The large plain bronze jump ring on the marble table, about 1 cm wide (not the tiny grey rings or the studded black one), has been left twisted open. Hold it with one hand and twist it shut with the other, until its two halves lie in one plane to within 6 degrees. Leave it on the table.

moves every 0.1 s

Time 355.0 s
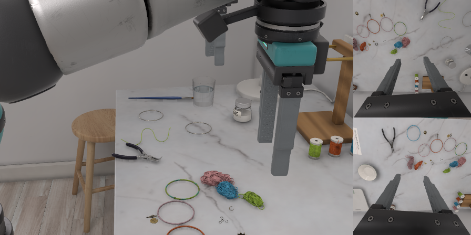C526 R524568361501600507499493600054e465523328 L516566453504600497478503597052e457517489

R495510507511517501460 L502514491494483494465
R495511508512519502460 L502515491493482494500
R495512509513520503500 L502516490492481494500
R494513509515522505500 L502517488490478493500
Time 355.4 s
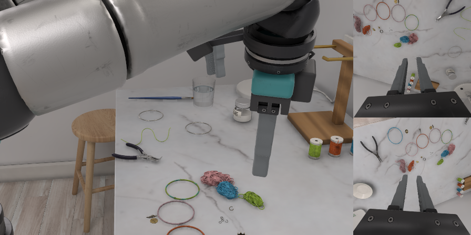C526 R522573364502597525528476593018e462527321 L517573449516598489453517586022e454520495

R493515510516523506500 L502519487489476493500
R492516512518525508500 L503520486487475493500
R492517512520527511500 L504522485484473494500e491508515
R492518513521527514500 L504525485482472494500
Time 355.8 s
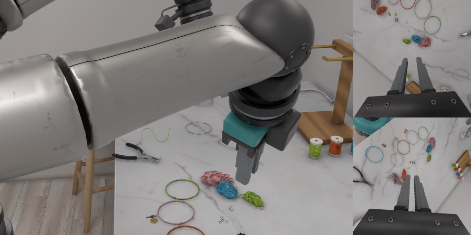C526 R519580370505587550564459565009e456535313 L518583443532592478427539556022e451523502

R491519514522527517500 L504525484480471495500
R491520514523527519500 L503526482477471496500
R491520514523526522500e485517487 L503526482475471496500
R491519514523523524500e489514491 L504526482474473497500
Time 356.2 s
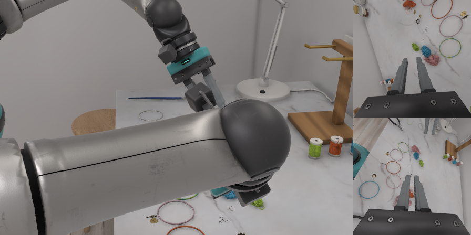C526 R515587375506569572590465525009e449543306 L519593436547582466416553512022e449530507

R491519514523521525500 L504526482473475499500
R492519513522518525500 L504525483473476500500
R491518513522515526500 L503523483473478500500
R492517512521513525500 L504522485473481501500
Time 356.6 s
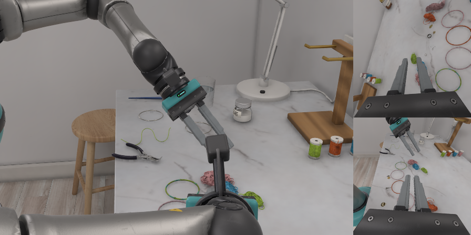C526 R512596381508543590600500492009e446551305 L520604428561566455421548462022e449547510

R493515511519510524500 L504520486474483501500
R494514511517507523500 L503519487476485501500
R494513510516506521500 L503518488478487501500
R494511509515504519500 L503516489480490501500e483552492
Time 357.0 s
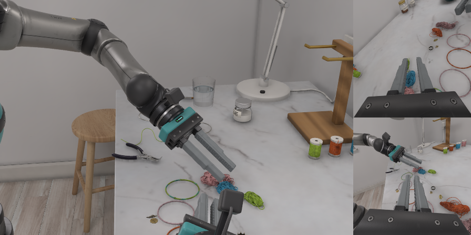C526 R509602386509520597592536484009e448558306 L522612422570550449431526432022e445569509

R495510508513503517500 L502514489481492501500e478556488
R495510508512502516500 L502513491483493502500e473557482
R495509506511501515500 L502512492484493502500e472553478
R497507505509500512500 L501510495487494501500e477538481
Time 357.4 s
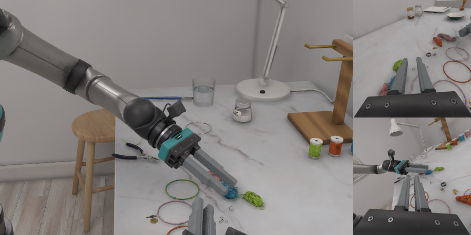C526 R506607389509502600578562492009e450565309 L522618418574538445440502420022e435592502

R499504503 L500506498e488518490
hold
hold
L502508499500500500495
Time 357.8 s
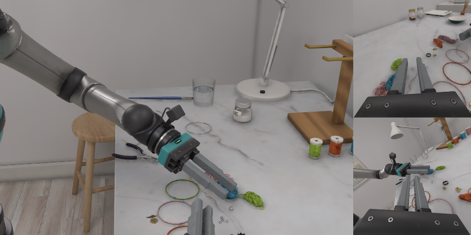C526 R506608390509500600576564493009e451566311 L523619418575536445441500419022e432597500

L503515499
L503518499e496510492
L503516499e495510491
L501512500e496507493
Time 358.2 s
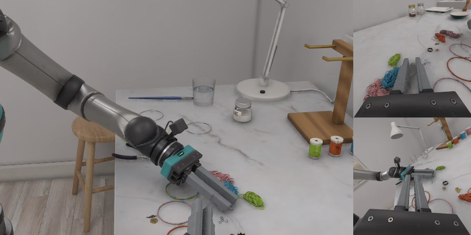C526 R506607390509500600577564493009e451566310 L524626417575536445441500419017e430601497

L500507500e497505496
L500503500
hold
hold
R500500500 L501501500
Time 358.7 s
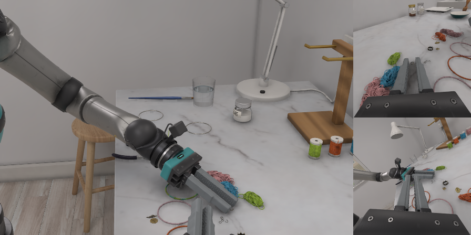C526 R506607390509500600577564493009e451566310 L524627417576535445441500419017e429602496

L501499500e499502498
L501500500e498504496
L500501499
hold
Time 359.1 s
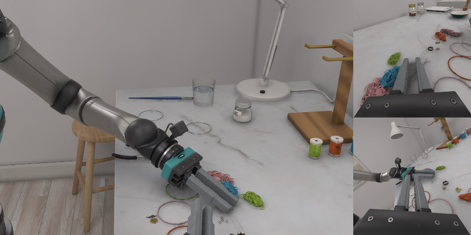C526 R506607390509500600577564493009e451566310 L524627417575536445441500419017e429603495

hold
L500501500500500500497
hold
L499501499500500501497e498503497
hold
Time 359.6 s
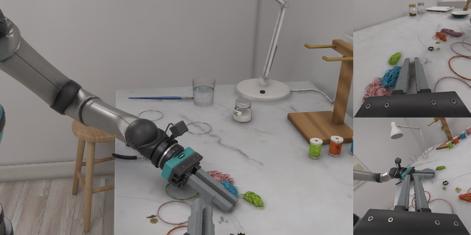C526 R506607390509500600577564493009e451566310 L524627418576536445441501419012e428603494

L499501499499500500497
hold
L500501500500500501497
hold
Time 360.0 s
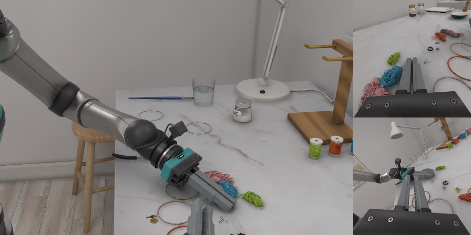C526 R506607390509500600577564493009e451566310 L524627417575536445441500419001e428604494

L500501500500500500506
hold
L500501500
hold
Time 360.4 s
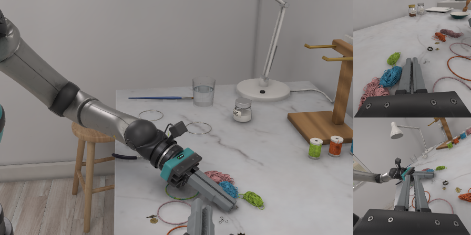C526 R506607390509500600577564493009e451566310 L524627417576535445441500419004e428604494

hold
hold
hold
hold
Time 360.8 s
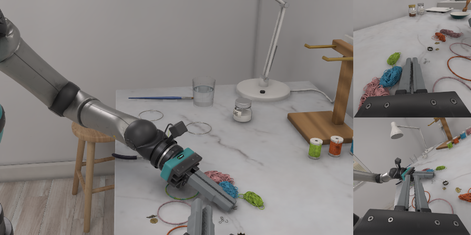C526 R506607390509500600577564493009e451566310 L524627417575535445441500419004e428604494

L501501500
L502501500
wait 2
L502500500501500500497
hold
L501500499
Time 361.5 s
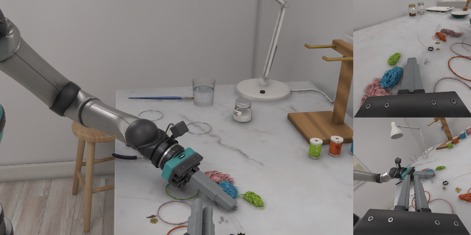C526 R506608390509500600577564493009e451566310 L524627417575536445441500419000e428604494

hold
hold
hold
hold
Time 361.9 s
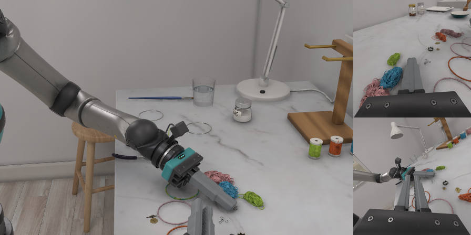C526 R506607390509500600577564493009e451566310 L524627417575536445441500419000e428604494

hold
hold
hold
hold
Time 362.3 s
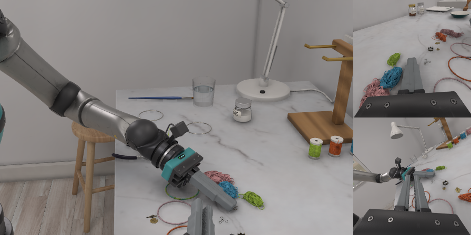C526 R506607390509500600577564493009e451566310 L524627417575536445441500419000e428604494

L499498501501500502500e498502499
L498497501e498501499
L498497500501500501500e499500500
hold
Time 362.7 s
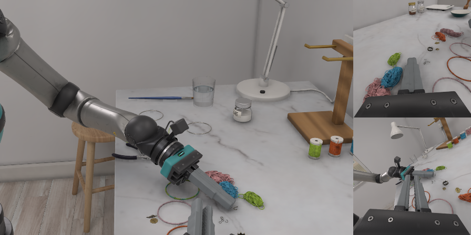C526 R506607390509500600577564493009e451566310 L524626417575538446441500419000e428604493

hold
hold
L504499501500502502518
L507498503501504503500
L507500503502505502500
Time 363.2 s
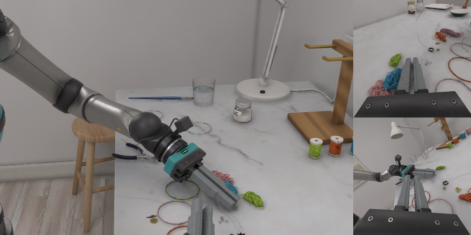C526 R506608390509500600577564493009e451566310 L525626417573540444440500420006e431601495

L503503500502505502500
L501504499
L501504500
L500502499
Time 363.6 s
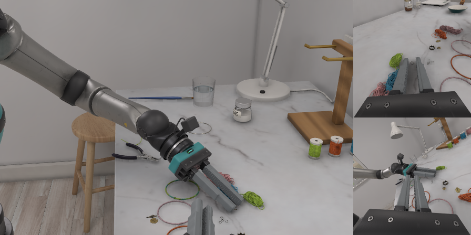C526 R506607390509500600577564493009e451566310 L526627418569543442436500423018e434598497

hold
hold
L500501499500500500497
hold
hold
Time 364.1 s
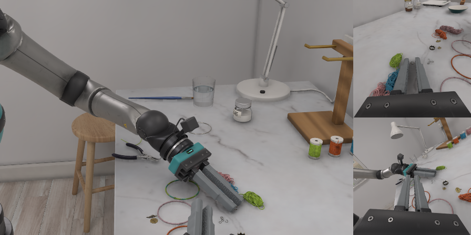C526 R506607390509500600577564493009e451566310 L526627418570542442436500423015e434598497

L499500499500501500497
hold
L500500500500500500497
hold
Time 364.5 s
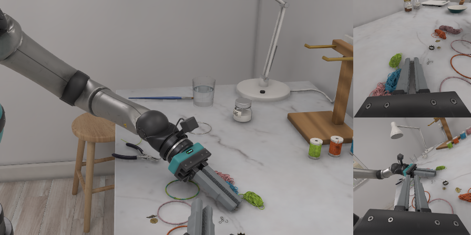C526 R506608390509500600577564493009e451566310 L526627418569542442435500424009e434598497

L500500500500500500497
hold
L500500500500500500505
hold
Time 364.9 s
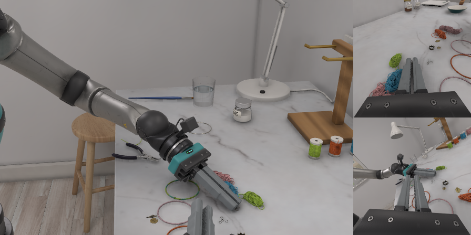C526 R506607390509500600577564493009e451566310 L526627418569542442435500424004e434598497

hold
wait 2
L499493501503500504518
L498487501507501507500
L499488501514505504500
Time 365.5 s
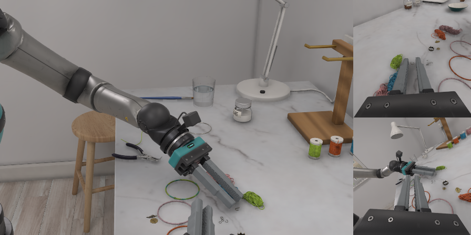C526 R506607390509500600577564493009e451566310 L526624418567548444435501424022e436595498

L499493500521511501500
L500494500526516499500
L500494500530520498500
L500493500533526499500
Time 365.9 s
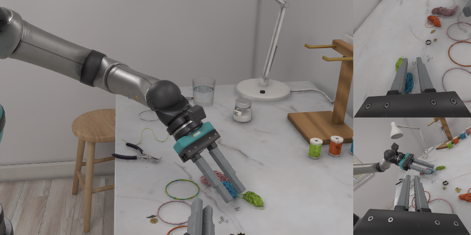C526 R506608390509500600577564493009e451566310 L526622418557567452421527445022e448584498

L500492500535531501500
L500495500536536503500
L501500499535541504500
L501504499531542507500
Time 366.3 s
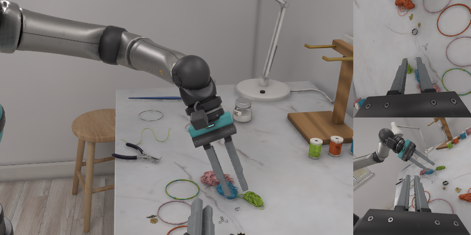C526 R506608390509500600577564493009e451566310 L526620418534589471408538510022e463567487

L501507500527542509500
L500507500522538510500
L500507500517534510500
L501506500513529509500
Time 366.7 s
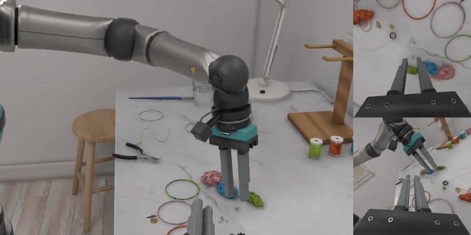C526 R506608390509500600577564493009e451566310 L526623418509599492428512568022e470560467

L501505500510524508500
L501503500505514505500
hold
hold
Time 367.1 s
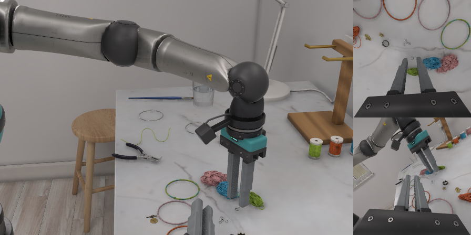C526 R506608390509500600577564493009e451566310 L526624418499600500444500583022e471558456

hold
L501508501500503500493
L501515501500505500500
L501514500500504500500
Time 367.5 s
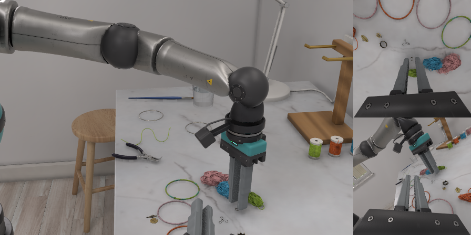C526 R506608390509500600577564493009e451566310 L526627418499600500448500585015e471560455

L500508500
L500504500
hold
hold
L500501500500500500497
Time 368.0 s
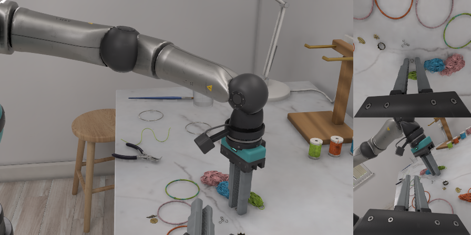C526 R506607390509500600577564493009e451566310 L526629418499600500449500586015e471561454

L500501500500500499496
hold
L501501500500500500497
hold
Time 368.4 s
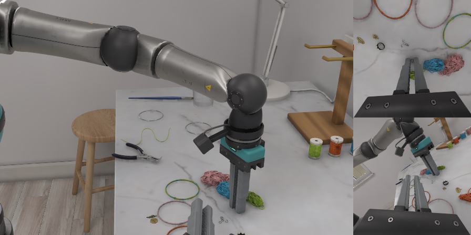C526 R506607390509500600577564493009e451566310 L526629418500600500449500586007e471561454

L500501499500500500497
L500501500
hold
hold
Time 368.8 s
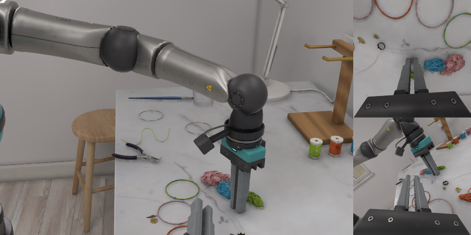C526 R506607390509500600577564493009e451566310 L527629418500600500449500586006e471561454

hold
L500499500
L500497500500498500500
L499497500500486500500
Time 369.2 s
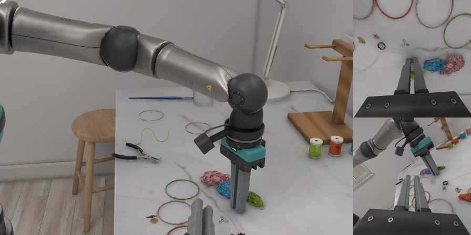C526 R506608390509500600577564493009e451566310 L526629418500600500448500585006e471561455

L498498500500473500500
L497499501500461500500
L497500500500453501500
L496500500500450501500
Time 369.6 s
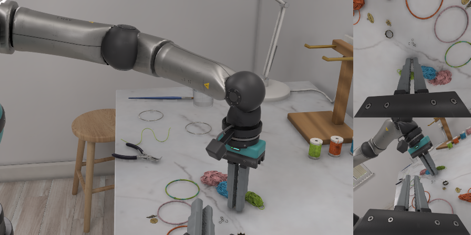C526 R506607390509500600577564493009e451566310 L525628418500600500412500547006e471561456

L496500500500450500500
L496500501500453500500
L497501500500458501500
L498503499500470501500
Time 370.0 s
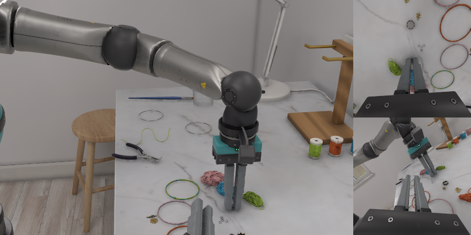C526 R506607390509500600577564493009e451566310 L524628418500600500402500479006e471561459

L499503499500482500500
L500502500500491500500
hold
hold
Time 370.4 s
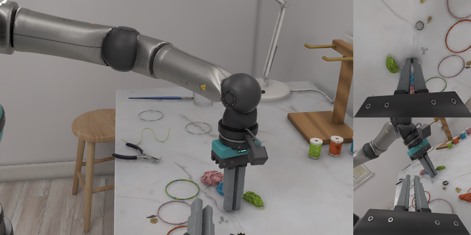C526 R506607390509500600577564493009e451566310 L524629418500600500407500463006e471562458

L499500500500500500516
hold
hold
hold
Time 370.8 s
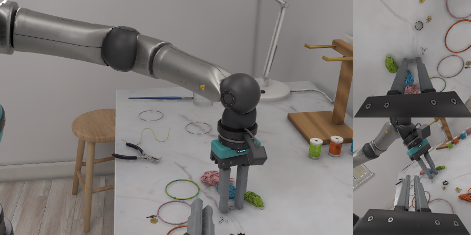C526 R506607390509500600577564493009e451566310 L523629418500600500407500463022e471562459

hold
hold
L501499500
L501492500
L500487500
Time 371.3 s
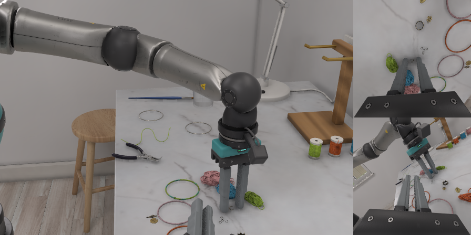C526 R506608390509500600577564493009e451566310 L524628418500600500407499463022e471561459

L500490500
hold
hold
hold
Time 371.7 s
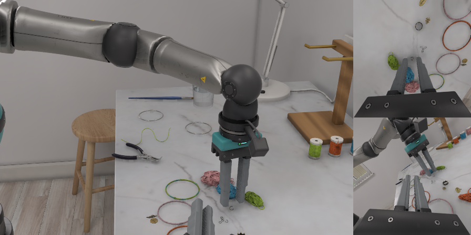C526 R506608390509500600577564493009e451566310 L524625418500600500407500463022e471560459

L500499500496497494495
L500498500490494488500e492512542
L500497501485492484500
L500496500482490482500
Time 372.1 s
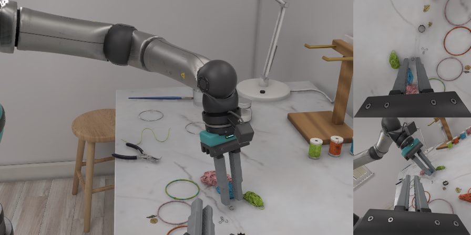C526 R506607390509500600577564493009e451566311 L524624418519597484412510453017e468564474

L500496500478489480500
L500495499474488479500
L499495499471489479500
L499496498470490479500
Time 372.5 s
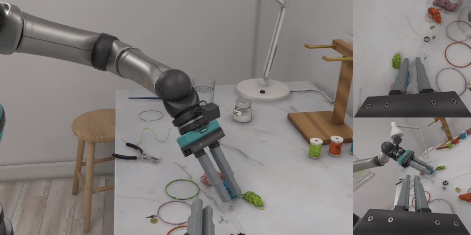C526 R506608390509500600577564493009e451566311 L524622418551574455425512435017e454575496

L500499498472491481500
L500502498475493484500
L500503499479495487500
L500503500483497490500e471531495
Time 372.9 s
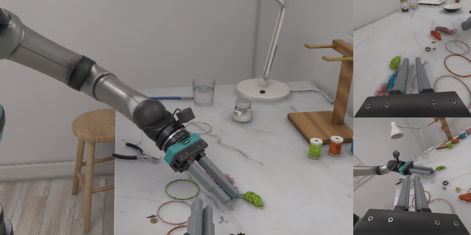C526 R506608390509500600577564493009e451566311 L523623418568542440433502426017e438590502

L501506500490498494500
L502509498
L503508498e497508493
L501507499500500500500
